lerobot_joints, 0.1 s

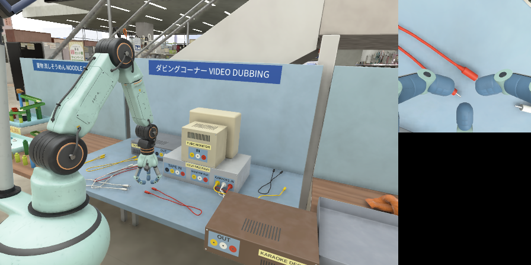R joints 5 27 129 1 18 -101, 360 -32 65, 0 -1 -100, -10 100 -1, 25, tips 0 -20 133, 18 10 133, -18 11 132. Torso joints 295. Base. Camera -439 -661 622, 86 41 -29, 44 -90 4
{"j1.pos": 4.7, "j2.pos": 26.9, "j3.pos": 128.6, "j4.pos": 0.7, "j5.pos": 18.0, "j6.pos": -100.8, "grip.pos": 18, "thumb_x.pos": 0.0, "thumb_y.pos": -20.2, "thumb_z.pos": 133.0, "index_x.pos": 18.1, "index_y.pos": 10.4, "index_z.pos": 132.8, "middle_x.pos": -17.9, "middle_y.pos": 10.6, "middle_z.pos": 132.4, "t1.pos": 294.7, "forward.pos": 0.0, "left.pos": 0.0, "turn_left.pos": 0.0}

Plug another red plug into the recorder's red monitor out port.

{"j1.pos": 2.8, "j2.pos": 30.4, "j3.pos": 128.1, "j4.pos": 2.2, "j5.pos": 14.9, "j6.pos": -110.6, "grip.pos": 18, "thumb_x.pos": 0.0, "thumb_y.pos": -20.2, "thumb_z.pos": 133.0, "index_x.pos": 18.4, "index_y.pos": 11.0, "index_z.pos": 132.2, "middle_x.pos": -18.1, "middle_y.pos": 10.8, "middle_z.pos": 132.5, "t1.pos": 294.7, "forward.pos": 0.0, "left.pos": 0.0, "turn_left.pos": 0.0}
